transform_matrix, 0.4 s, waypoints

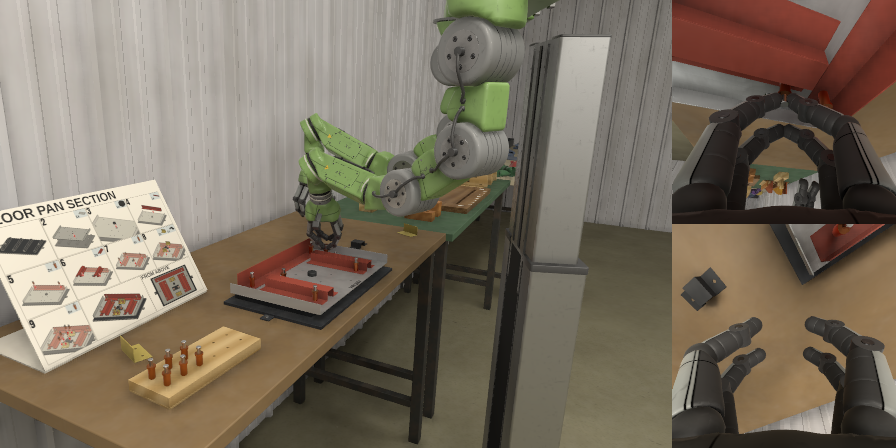R 465 -336 969, 0 0 -100, 78 62 0, 42, tips 19 -29 147, 18 29 146, -18 29 147, -18 -29 147. L 405 -204 922, -6 -41 -91, 100 -9 -2, 2, tips 19 9 146, 18 -9 147, -18 -5 145, -18 6 145. Base. Camera 212 1151 1352, 12 -96 -27, -99 -13 2
right matrix: -0.624 0.781 -0.001 0.465 0.781 0.624 -0.001 -0.336 0.000 -0.001 -1.000 0.969; gripper: 0.042; thumb: 0.019 -0.029 0.147; index: 0.018 0.029 0.146; middle: -0.018 0.029 0.147; ring: -0.018 -0.029 0.147
left matrix: 0.073 0.996 -0.058 0.405 0.907 -0.091 -0.411 -0.204 -0.415 -0.022 -0.910 0.922; gripper: 0.002; thumb: 0.019 0.009 0.146; index: 0.018 -0.009 0.147; middle: -0.018 -0.005 0.145; ring: -0.018 0.006 0.145
base: 0.000 0.000 0.000

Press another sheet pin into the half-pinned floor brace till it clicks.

right matrix: -0.624 0.781 0.000 0.464 0.781 0.624 -0.002 -0.336 -0.001 -0.001 -1.000 0.970; gripper: 0.041
left matrix: 0.076 0.996 -0.054 0.405 0.906 -0.091 -0.413 -0.204 -0.416 -0.018 -0.909 0.925; gripper: 0.000; thumb: 0.019 0.001 0.142; index: 0.018 0.003 0.141; middle: -0.018 0.005 0.140; ring: -0.018 -0.004 0.140
